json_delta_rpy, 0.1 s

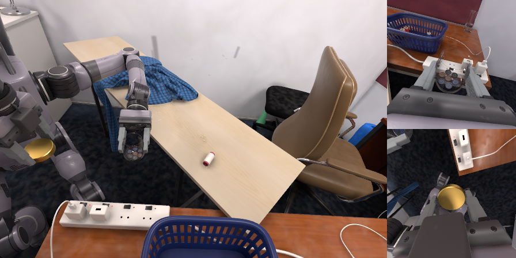R 361 115 973, -5 10 -99, 65 -75 -11, 59. L 417 313 883, 75 -57 -33, -60 -80 0, 60. Camera 779 156 1333, -48 55 -68, 67 73 12

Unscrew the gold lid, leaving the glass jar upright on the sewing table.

{"right": {"position": {"x": -0.2, "y": 1.8, "z": -0.1}, "rotation": {"roll": 0.8, "pitch": 0.5, "yaw": -0.7}, "grip": 0.52}, "left": {"position": {"x": 6.5, "y": 24.3, "z": -1.4}, "rotation": {"roll": 0.0, "pitch": 0.1, "yaw": 4.0}, "grip": 0.54}}
